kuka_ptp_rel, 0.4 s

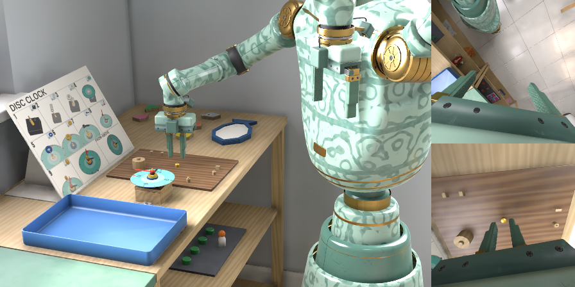R joints 26 59 -29 109 94 -110 13, 412 -372 51, 1 0 -100, -81 59 -1, 26. L joints 17 141 2 126 163 -85 49, 335 339 394, 0 0 -100, 0 100 0, 110. Torso joints 291. Base. Camera 1063 1480 825, -36 -86 -36, -92 40 -3

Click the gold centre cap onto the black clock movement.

R: PTP_REL {A1 -1.11, A2 -2.32, A3 -0.57, A4 -2.91, A5 -3.93, A6 2.62, A7 -2.79}
